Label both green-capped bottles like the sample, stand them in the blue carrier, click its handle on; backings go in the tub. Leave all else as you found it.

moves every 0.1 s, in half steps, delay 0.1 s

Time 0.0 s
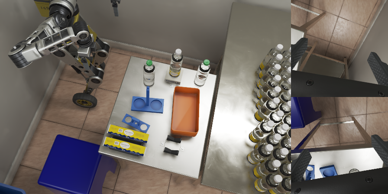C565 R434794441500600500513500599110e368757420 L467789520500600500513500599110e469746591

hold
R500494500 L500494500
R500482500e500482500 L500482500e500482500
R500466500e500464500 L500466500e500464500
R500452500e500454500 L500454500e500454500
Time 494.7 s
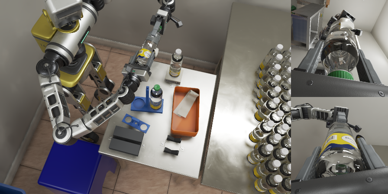C565 R503753423538500593587466465063e422772337 L510754439464500407501400499057e497760554

hold
R500500500498500500497
hold
hold
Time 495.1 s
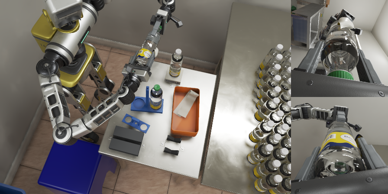C565 R503753423538500593587466465065e422772337 L510754439463500407500400500057e497760554

R501500504503500508507
R501500506506500515509
R502500510509500521500
R503500510510500525503
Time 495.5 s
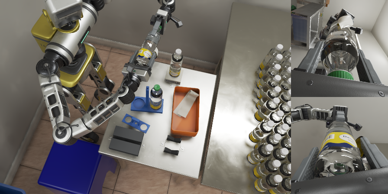C565 R503753423538500593589471464074e422771337 L510754439463500407500400500057e498760554

R505500509510498527500
R505498509512500528500
R505500509513500530500
R503500508513500530504
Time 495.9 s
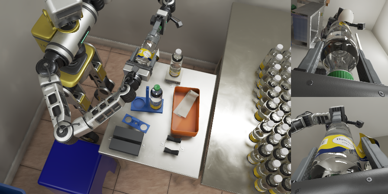C565 R505753425538500593592492462077e424769337 L510754439462500407500400500057e498760554

R503500504512500528500
R503500504510500525500
R502502502506500515500
R500500502
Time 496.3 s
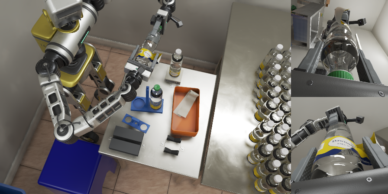C565 R505753426538500593591517462081e424768337 L510754439463500407501400500057e497760554

hold
hold
R495500491
R491500479
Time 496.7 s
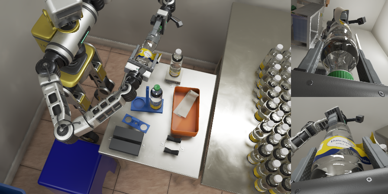C565 R505753425538500592591518463081e424768337 L510754439463500407500400500057e498760554

R484500464e472496490
R481500454
R478498449
R478500449
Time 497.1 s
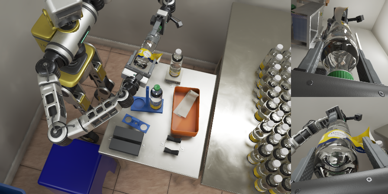C565 R501753416538500592591518463081e416768335 L510754439462500407500400500057e498760554

R482500450500498498500
R489500455497498496460
R510500462497500492460
R530502471496500488460
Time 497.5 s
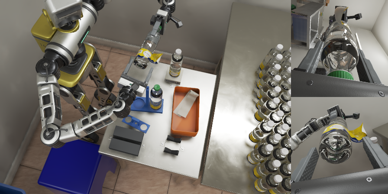C565 R499753407537500593592515463067e412768334 L510754439463500407500400500058e498760554

R544502473494500485471
R549502474491500483500
R542504483494500485500
R529502490496500488500
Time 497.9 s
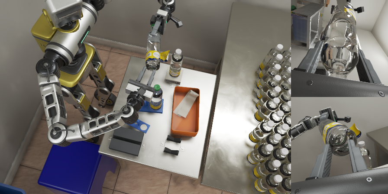C565 R509754401537500593593503463030e420770336 L510754439463500407501400500057e498760554

R513500494497502494500
hold
hold
hold
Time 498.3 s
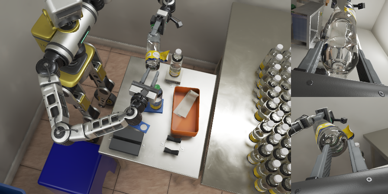C565 R511754400538500593593500462030e421770336 L510754439462500407501400500057e498760554

R497498496
R495496491
R492496487 L500496500498500498500
R492496489500500500540
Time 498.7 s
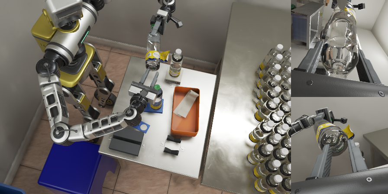C565 R510753399538500593593500462030e420770336 L510754439462500407500400500057e498760554

R493498495500500500540
R492498499500500500540e493492497
R490500503500500500523
R490500503
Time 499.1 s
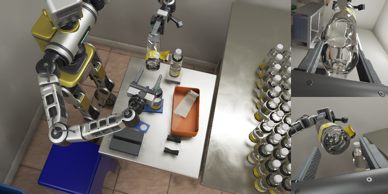C565 R509753398538500593593500462085e419769335 L510754439462500407500400500057e498760554

R490500503
R488500504
R490500503
R495500505 L498498500
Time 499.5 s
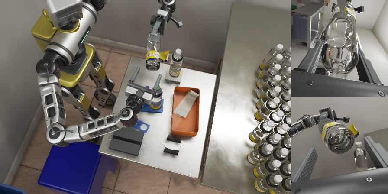C565 R507753399538500593593500462086e417769335 L510753439462500407500400500057e498760554

R500500512
R505500519
R511500531
R516498536
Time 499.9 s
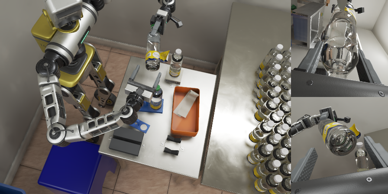C565 R507753402538500593593500462086e417769335 L510754439462500407500400500057e498760554

R513498532
R508500525
R498500514
R489500508
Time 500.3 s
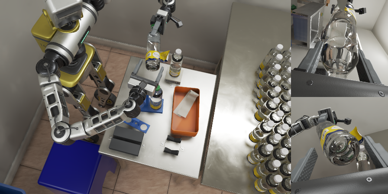C565 R509753409538500593593500462086e421769336 L510754439462500407500400500057e498760554

R481500505
R475500506
R471500508
R471500510
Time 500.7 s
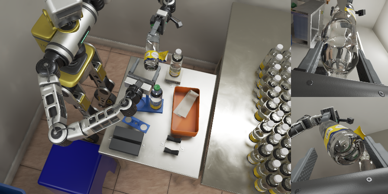C565 R505753409539500592592500461086e417770335 L509754439461500408500400500058e498760554

R473500510 L502496500496496501500
R473500510 L504496497
R475500510
R477500510
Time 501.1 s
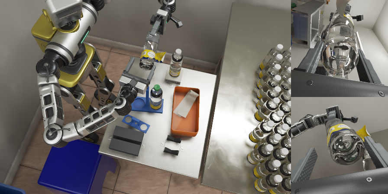C565 R500753410539500592592500461087e413770334 L509754439460500408500400500057e498760554

R476500512
R476500512
R479500509
R485500508
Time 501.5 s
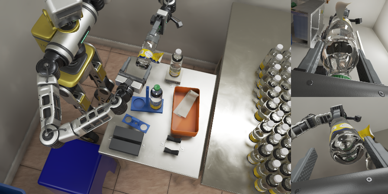C565 R496753411539500592592500461086e410770333 L509754439460500408500400500057e498760554

R495500505
R503500504e510494502
R508500501e512494502
R508500499
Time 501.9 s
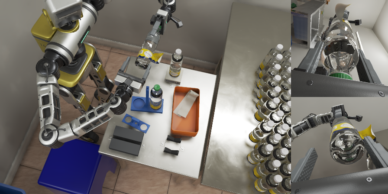C565 R497753411539500592592500461086e411769333 L510753439461500408500400500057e498760554

R506500499
hold
hold
hold
R497500492
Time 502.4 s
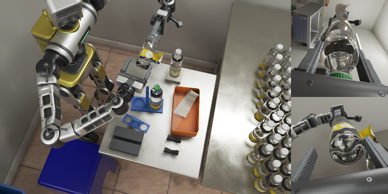C565 R498753411538500593593500462086e412769334 L510753439463500407500400500057e498760554

R494500485
R490500475
R487500470
R490500473
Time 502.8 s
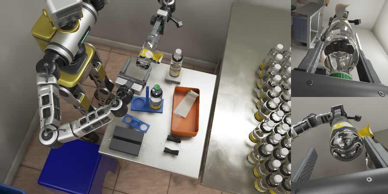C565 R496753407538500593593500462086e408769333 L510753439463500407500400500057e498760554

R495500479500498498460
R508500487501498496460
R521502489503498491460
R537504488506496485500
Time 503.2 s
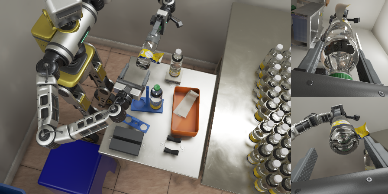C565 R496753403537499593593499463086e408770333 L510753439463500407500400500057e498760554

R548506483507494479500
R554506482507494477500
R550506482507494479460
R540504486507496483480e545514517
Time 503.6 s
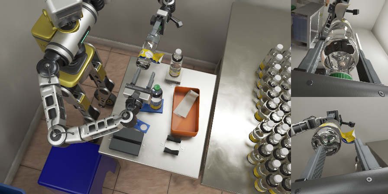C565 R507755399532489594593486467046e421776337 L510754439463500407500400500057e498760554

R529502492506498487500
R517500504
R510498515500500498500
R510496527
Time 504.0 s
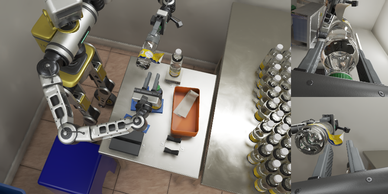C565 R512755398529484594593480468026e426777339 L510754439463500407500400500057e498760554

R511496535
R509496533
R508496523
R504498512
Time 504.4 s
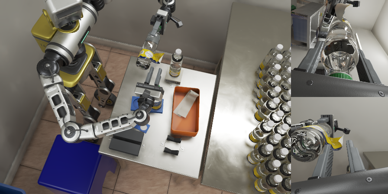C565 R515754405529484594592479468026e429778341 L510753439463500407500400500057e498760554

hold
hold
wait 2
R503500508501500504497
R506502515501500508500
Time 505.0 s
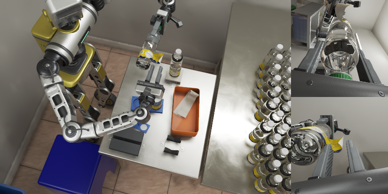C565 R515754406529484594592480468026e430778341 L510753439463500407500400500057e498760554

R510502523502500512500
R510500529502500514500
R511498531502500510500
R510498529
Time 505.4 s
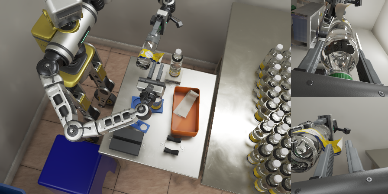C565 R517754411530485594594488468023e432777342 L510753439463500407500400500057e498760554

R510496529500500502500
R508494529
R508496523
R504498516
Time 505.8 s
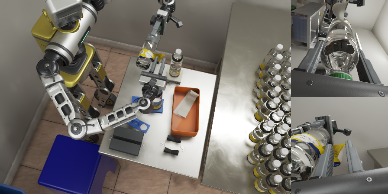C565 R520754417530486594594490468023e436777344 L510754439463500407500400500057e498760554

R501498508
hold
hold
hold
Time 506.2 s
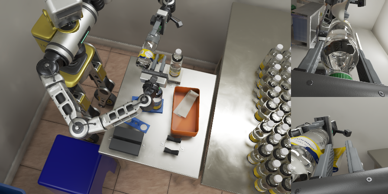C565 R520753419531486594594490468023e436777344 L510753439462500407500400500057e498760554

R500500500503500504500
R500500500505500509500
R500500498510500515500
R500498498513500520500
R500498498514502522500e493496495
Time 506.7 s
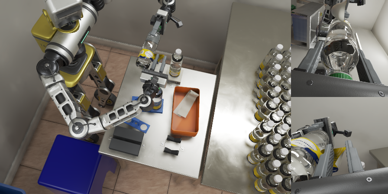C565 R520754419531484594595497468023e436777344 L510753439462500407500400500057e498760554

R500498500511502521500
R500500500509500517500
R500500500508500513500
hold
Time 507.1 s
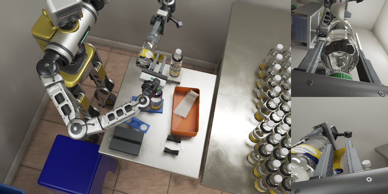C565 R520753418535481592594514467023e434777343 L510754439462500407500400500057e498760554

R500498500500500502500
hold
R500500500
R500502500500500500506
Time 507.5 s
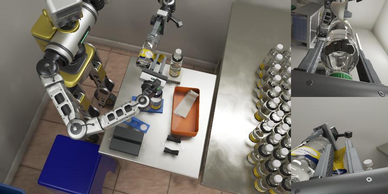C565 R520753418535481591593517468023e434776343 L510754439463500407500400500057e498760554

R502500498503500504500
R502500500503500508504
R506500499503500508500
R506500499503500508505
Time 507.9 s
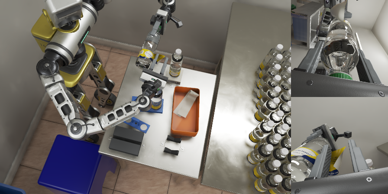C565 R521753418536480591592521468033e434776343 L510753439462500407500400500057e498760554

R504502499503500510500
R504502499501500508500
R502500500501500504500
R500500500500500502500
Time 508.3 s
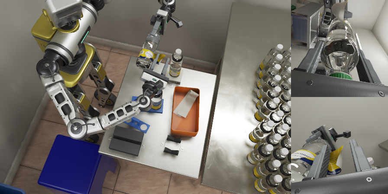C565 R522754418537481591591527468038e434776343 L510754439463500407500400500057e498760554

hold
hold
R498500500508496511497
R498502500518494524496
R500506500521492529500
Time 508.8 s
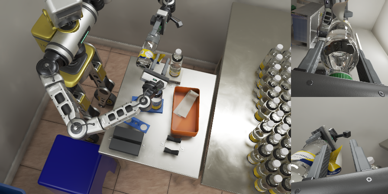C565 R522754418537480591590531470034e434776343 L510753439463500407500400500057e498760554

R498504500521492529500
R498504500521492529500
R498504500521492529496
R500504500518492528500e498498498
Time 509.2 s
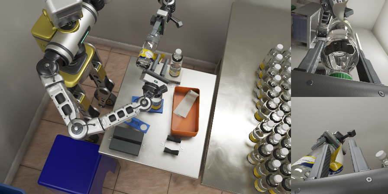C565 R522755418537474589582554482034e434778344 L510753439463500407500400500057e498760554

R498504500518494526494
R496498499513496516500
R496496499503498506495
R496496501500500500500
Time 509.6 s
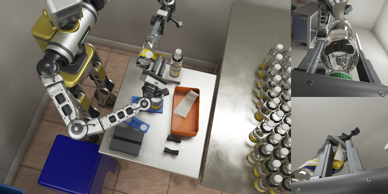C565 R521755418538470588571570493018e434778343 L510753439463500407500400500057e498760554

R496496501500500500496
R496496501
R496496501
hold
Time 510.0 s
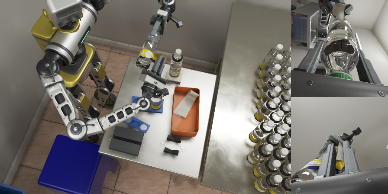C565 R521754418538470588571570493015e433778343 L510753439463500407500400500057e498760554

R498498500
hold
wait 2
R500498500500500500505
R498494500500500500508
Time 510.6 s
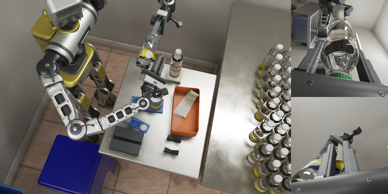C565 R520754418538470588571570493017e433778343 L510753439463500407500400500057e498760554

R498492500
R500492498500502498500
R500494498494502485500
R498498500488504472500
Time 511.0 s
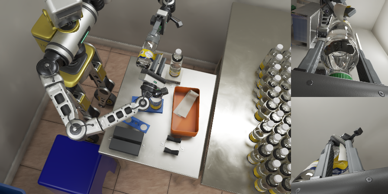C565 R520753417538470588573568492023e433777343 L510753439463500407500400500057e498760554

R498498502485504466500
R498498500486504464500
R498500500486506464500
R496502503486506464500
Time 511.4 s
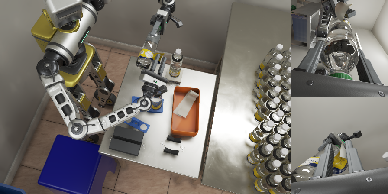C565 R520752417533470590586549485023e434779344 L510753439463500407500400500057e498760554

R494502503484506464500
R496504503485504466497
R498502500487504466500e507500505
R498502500486504464500
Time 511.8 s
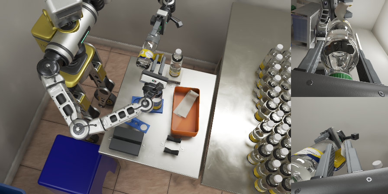C565 R519753418529472591595523477020e436781345 L510753439463500407500400500057e498760554

R498504502484506464500
R498504502485506468500
R498502500491502479500
hold
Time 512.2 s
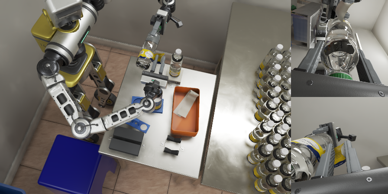C565 R519753418526474593596495472020e437781346 L510754439463500407500400500057e498760554

hold
hold
R502500500500500500494
R504500499500500500490
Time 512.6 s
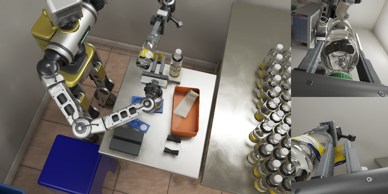C565 R519754418525475594596491473020e437781346 L510754439463500407500400500057e498760554

R506498499500500500493
R506498499500500500491
R506498497
R504500497
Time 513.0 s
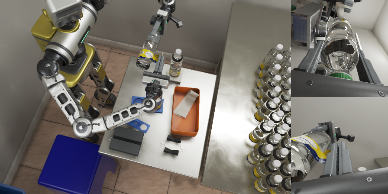C565 R520753418524475594596491473002e438781347 L510754439463500407500400500057e498760554

R502500500
hold
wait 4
R496490488497502509500
R493480481495502519500
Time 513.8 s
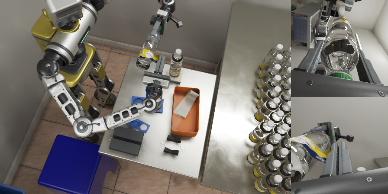C565 R521753418525475594596491473002e439781347 L510754439463500407500400500057e498760554

R489474483491502524500
R489472492490502526500
R485472496490502528500
R483472496490502528500
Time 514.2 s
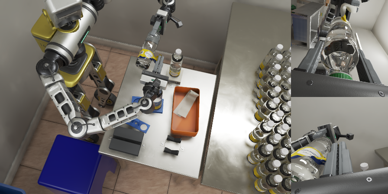C565 R519748414530486594595508471002e434770342 L510753439462500407500400500057e498760554

R481474497492502526500
R483476496491500522500
R483478496493500517500
R485480496496500513500
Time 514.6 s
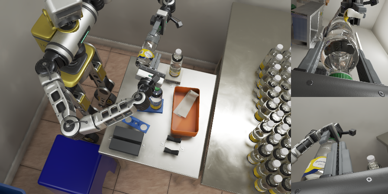C565 R516743414533497594593521469002e431763341 L509753439462500408500400500057e498760554

R486482498496500501500
R488484500495500493500
R490484500497500490500
R492486499497500490500
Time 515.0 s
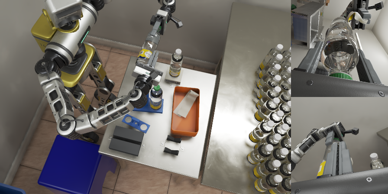C565 R513739413533501594592522468002e429760340 L510754439462500407500400500057e498760554

R494488499497500490500
R494488501497498490500e498490500
R494488501497498490500
R496488501497500492500
